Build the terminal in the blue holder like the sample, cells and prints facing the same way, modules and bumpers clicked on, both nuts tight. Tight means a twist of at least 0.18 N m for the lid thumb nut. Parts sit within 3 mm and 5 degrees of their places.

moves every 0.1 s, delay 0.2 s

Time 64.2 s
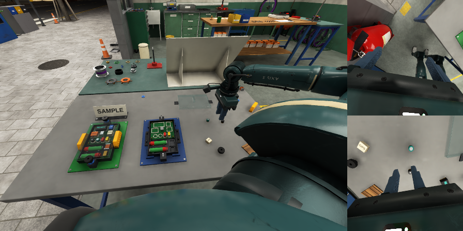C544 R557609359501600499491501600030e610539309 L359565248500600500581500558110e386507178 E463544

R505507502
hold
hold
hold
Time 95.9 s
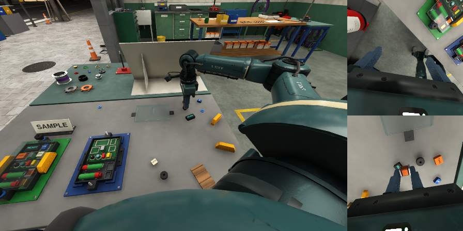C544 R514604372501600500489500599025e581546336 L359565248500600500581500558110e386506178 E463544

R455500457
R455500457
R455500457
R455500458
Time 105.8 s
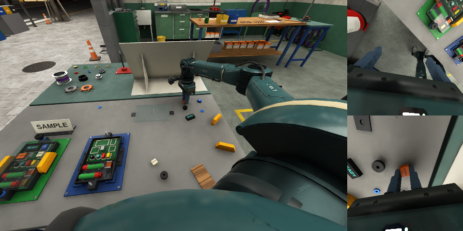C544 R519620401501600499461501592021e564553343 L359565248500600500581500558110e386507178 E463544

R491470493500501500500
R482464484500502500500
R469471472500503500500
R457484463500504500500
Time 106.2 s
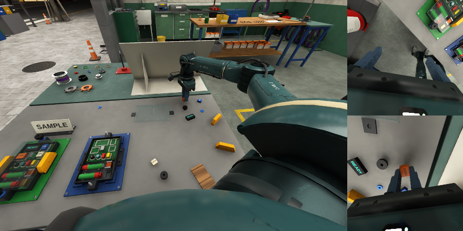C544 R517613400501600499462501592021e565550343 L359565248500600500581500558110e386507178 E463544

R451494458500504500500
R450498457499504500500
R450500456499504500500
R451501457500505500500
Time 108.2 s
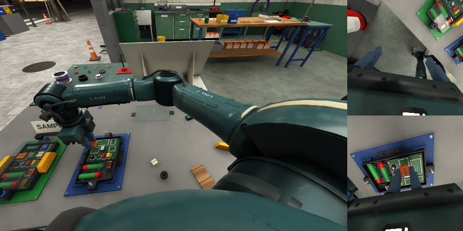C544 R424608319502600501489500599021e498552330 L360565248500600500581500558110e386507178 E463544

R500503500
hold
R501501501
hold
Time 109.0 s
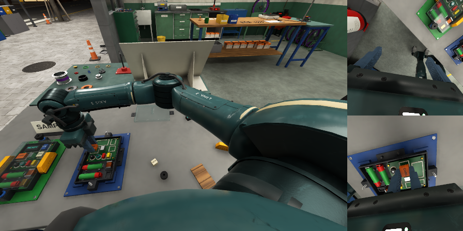C544 R424611319501600500489500599021e498554330 L359565248500600500581500558110e386507178 E463544

R500502500
R499505500
R499507500
R500506500
R500506500
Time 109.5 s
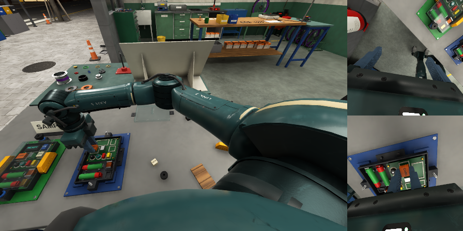C544 R424612319501600500489500599021e498554330 L359565248500600500581500558110e386507178 E463544

R500506500
hold
hold
R500504500
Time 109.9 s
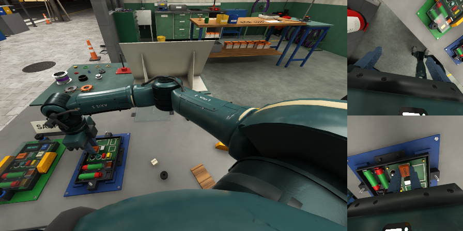C544 R424615319501600500489500599021e498556329 L359565248500600500581500558110e386507178 E463544

R500506500
R500510500
R501514500
R501516500
R501518500
hold
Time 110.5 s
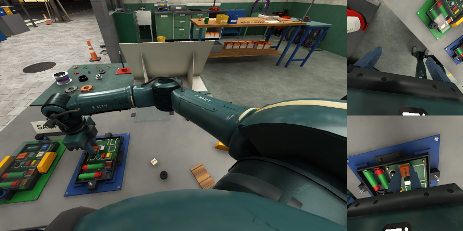C544 R423615319500600501489499599021e497556330 L359565248500600500581500558110e385507179 E463544

hold
hold
R500510500
R500504500500500500500
R500502500
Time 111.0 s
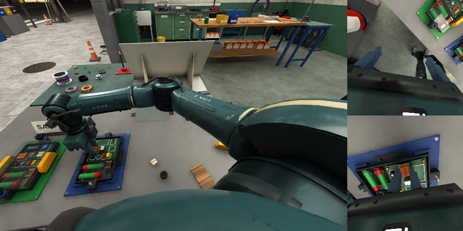C544 R423615319500600501489499599021e497556330 L359565248500600500581500558110e385507179 E463544

R500500500500500500510
R500500500500500500505
hold
hold
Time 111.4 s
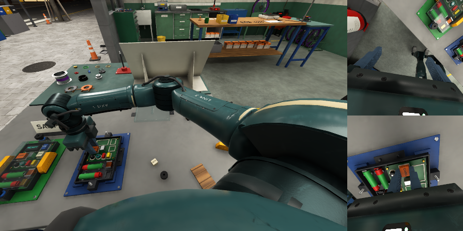C544 R424615319500600501489499599021e498556330 L359565248500600500581500558110e386507178 E463544

hold
hold
R500491500
R502482501500501500500
R514476507500506500500
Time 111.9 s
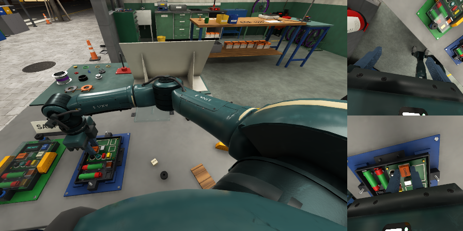C544 R424615319500600501489499599026e498556330 L359565248500600500581500558110e386507178 E463544

R529476515500511500500
R543484523500515500500
R552494527500517500536
R556500528500518499500
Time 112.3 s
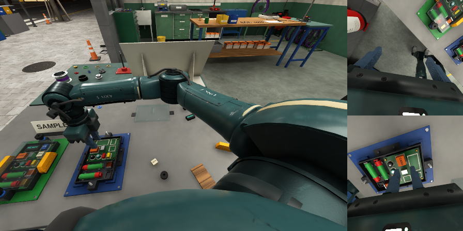C544 R430606322500600501497499600026e504552335 L360565248500600500581500558110e386507178 E463544

R556501528499519499500
R556501528499519500500
R556501529500518500500
R556500529500518499500
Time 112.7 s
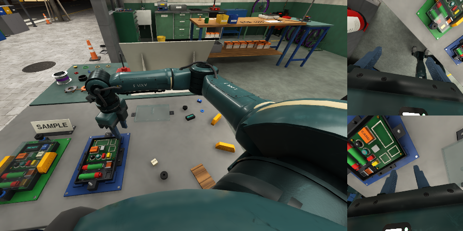C544 R453604333501600501524499597046e527552344 L359565248500600500581500558110e386507178 E463544

R555500528500519499500
R556500528500519499500
R556500528500518499500
R556500529499518499500
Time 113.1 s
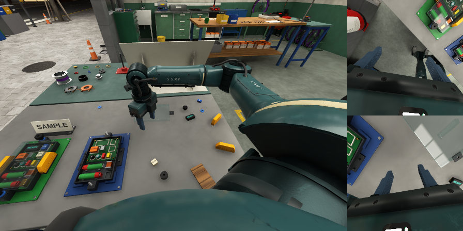C544 R477604345501600500550499587062e552551345 L359565248500600500581500558110e386507178 E463544

R555500529499518500500
R556502529500518500500
R555504527500518499500
R547509524500516499500
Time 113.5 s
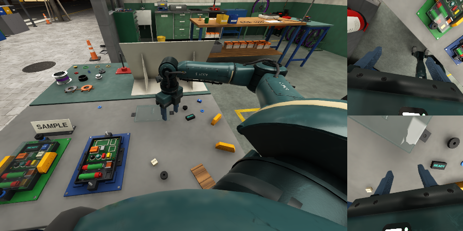C544 R501604358501600499571500570062e574549340 L359565248500600500581500558110e386507178 E463544

R537515519500514500500
R522517511500510500500
R510514505500506499500
R502508501
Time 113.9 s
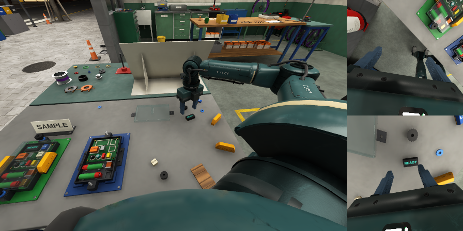C544 R521608368501600499586500551062e587548333 L359565248500600500581500558110e386507178 E463544

hold
R499500500
hold
hold
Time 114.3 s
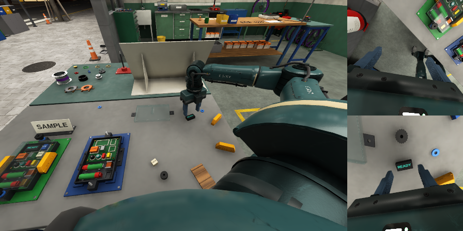C544 R524612369502600499589499546062e588549332 L359565248500600500581500558110e386507178 E463544

hold
R499504500
R499509499
R499515499500501500500
R500518499
R500515500
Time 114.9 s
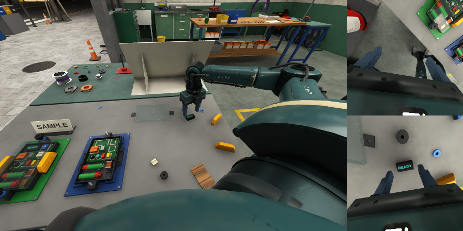C544 R523614369501600499589499546062e588549332 L359565248500600500581500558110e386507178 E463544

R500510500
R500505500
hold
hold
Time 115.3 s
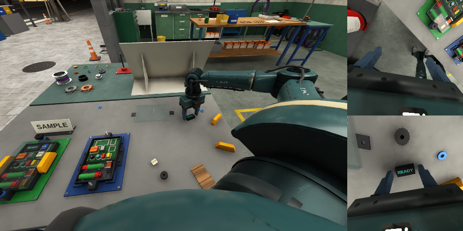C544 R523620369501600499589499546062e587551333 L359565248500600500581500558110e386507178 E463544

R500499500500500500460
R500499500500500500460
R500500500500500501460
R500500500500500500460
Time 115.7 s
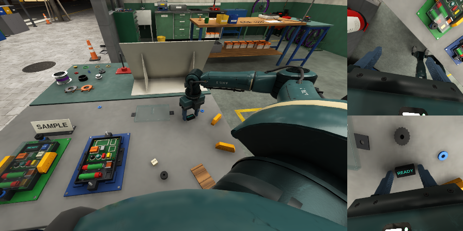C544 R523620369501600499589499546057e587551333 L359565248500600500581500558110e386507178 E463544

R500500500500500500490
R500500500501500500490
R500500500500500500490
R500500500500500500500
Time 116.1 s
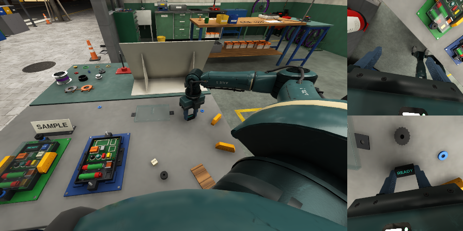C544 R523620369501600499589500546045e587551333 L359565248500600500581500558110e386507178 E463544

hold
hold
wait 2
R500493500
R499484500
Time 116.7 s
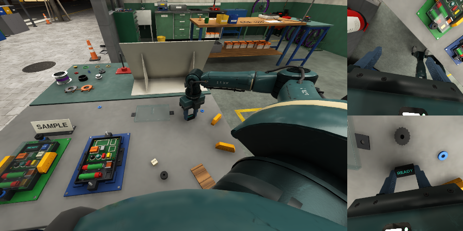C544 R523620369501600499589499546045e587551332 L359565248500600500581500558110e386507178 E463544

R492472496500502500500e499490502
R482466491500503500500
R465471485500504500500
R451483479499506500500
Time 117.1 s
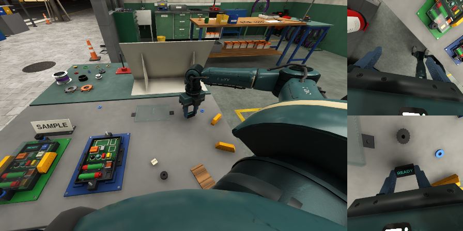C544 R522614368501600499589499545045e587549333 L359565248500600500581500558110e386507178 E463544

R444492476500506500500
R443498475500506500500
R443500475500506500500
R443500475500506500500
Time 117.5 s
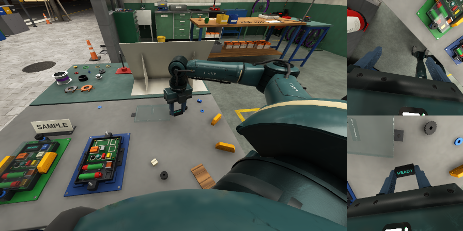C544 R503605360501600499593499538045e575549339 L360565248500600500581500558110e386507178 E463544

R443500475500506501500
R443500475500506501500e446503505
R444500476500506500500e444501501
R444500475500506500500e445500497
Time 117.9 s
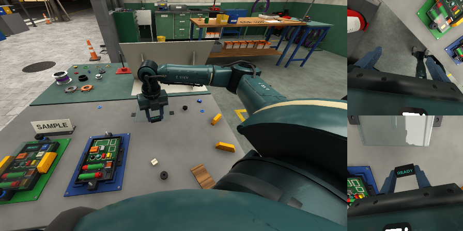C544 R478605349501600500596499529045e553553345 L359565248500600500581500558110e386507178 E463544

R443500475501506501500e443502492
R443500475501506501500e443502487
R445501476500506500500e445499483
R449502478500505500500e449499480
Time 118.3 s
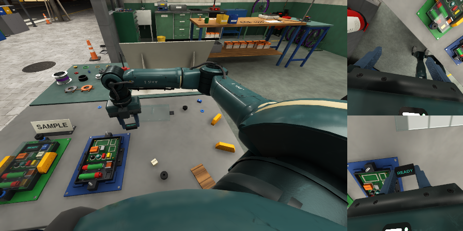C544 R454605339502600500598498520045e529553344 L360565248500600500581500558110e386507178 E463544

R457504481500504501500
R467508486500504501500
R482510493
R494511497
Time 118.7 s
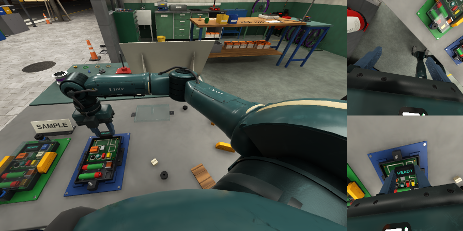C544 R432606329502600500599498513045e507553336 L360565248500600500581500558110e386507178 E463544

R499508500
R500505500
R500503500
hold
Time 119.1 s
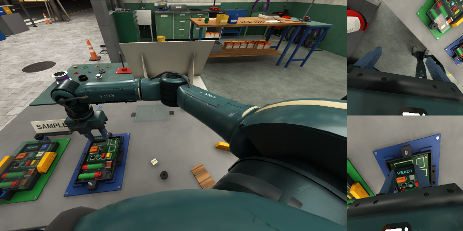C544 R428610327501600500599499510045e502555333 L359565248500600500581500558110e386507178 E463544

hold
R500501500
hold
hold
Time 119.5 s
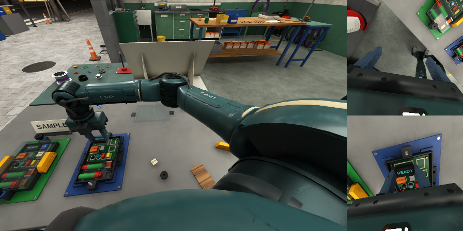C544 R428611327501600500599499511045e502555333 L359565248500600500581500558110e386507178 E463544

hold
R500502500
R499505500
R499507500
R499507500
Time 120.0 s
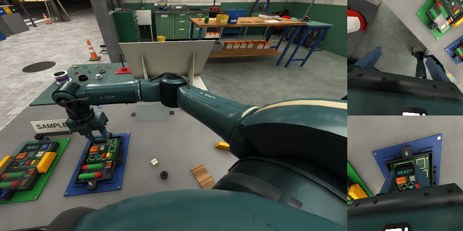C544 R427611327501600500599499511045e502555333 L359565248500600500581500558110e386507178 E463544

R500506500
R500505500
R500503500
hold
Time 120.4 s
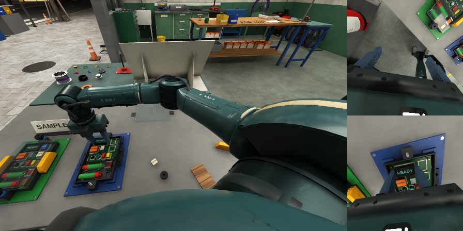C544 R427614327501600500599499511045e502557332 L359565248500600500581500558110e386507178 E463544

hold
R500503500
R500506500
R500510500
R500513500
R500516500
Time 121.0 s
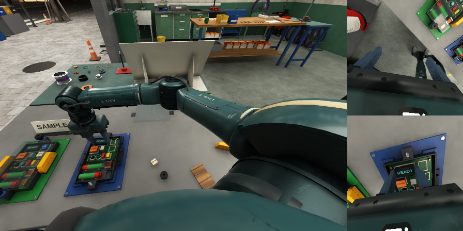C544 R427615327501600500599499511045e502557332 L359565248500600500581500558110e386507178 E463544

R500517500
hold
hold
R500510500
R500504500500500500500
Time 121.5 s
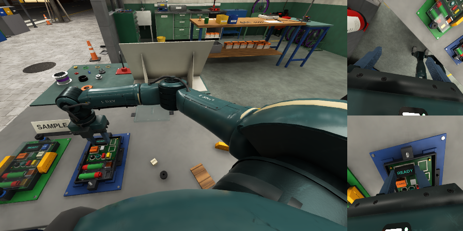C544 R427615328501600500599499511045e501557332 L359565248500600500581500558110e385507179 E463544

R500501500
R500500500500500500510
R500499500500500500505
hold
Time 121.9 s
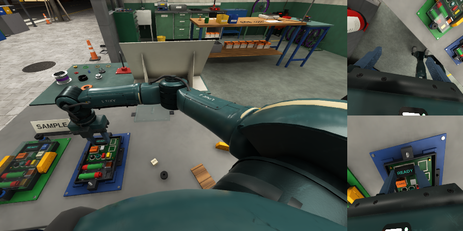C544 R427615327501600500599499511045e502557332 L360565248500600500581500558110e386507178 E463544

hold
hold
hold
hold
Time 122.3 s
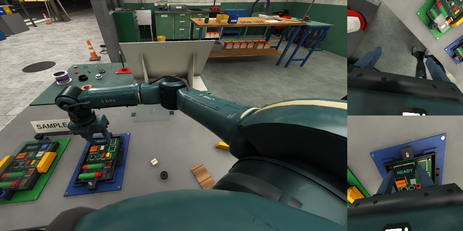C544 R427614327501600500599499511055e502557332 L359565248500600500581500558110e386507178 E463544

hold
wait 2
R500492500
R502483501500499500500
R512477509500491501500
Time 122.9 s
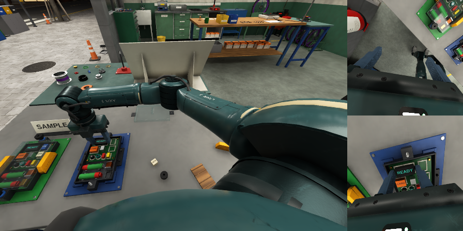C544 R427614327501600500599499511050e502557332 L359565248500600500581500558110e386507178 E463544

R525476518500482501500
R539484527500475500500
R547494532500471500490
R551500535500469500500
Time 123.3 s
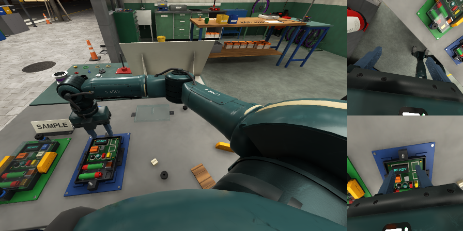C544 R433606331500600500597500524050e508553336 L360565248500600500581500558110e386507178 E463544

R552500535500469500500
R551500535500469500500
R551500534500469500500
R551501534500469500500
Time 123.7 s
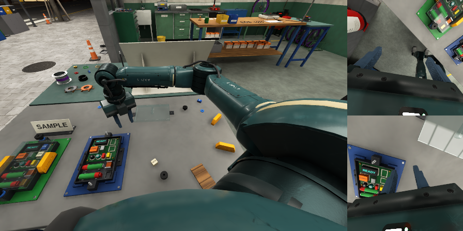C544 R454604345500600500578500563040e529551344 L359565248500600500581500558110e386507178 E463544

R551500534500469500500
R550500535501470500500
R550500535501469500500
R551500535500469499500
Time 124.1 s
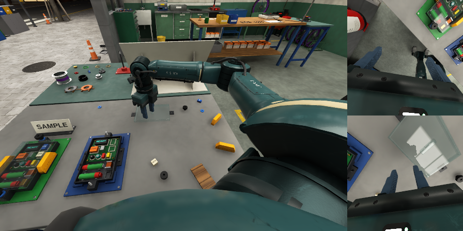C544 R476604360499600500542500591040e550550345 L359565248500600500581500558110e386507178 E463544

R552500535500469499500
R551500534500469499500
R551500534500469500500
R551500534500469500500
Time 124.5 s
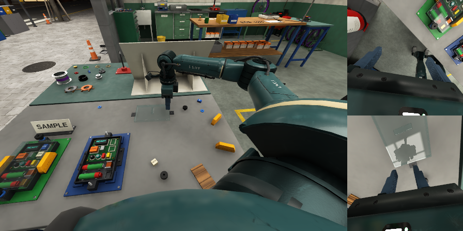C544 R498604375499600500498500600040e566549343 L359565248500600500581500558110e386507178 E463544

R551500534501468499500
R551501534501468499500
R549504534500469500500e508497496
R543511529500473500500e503498499
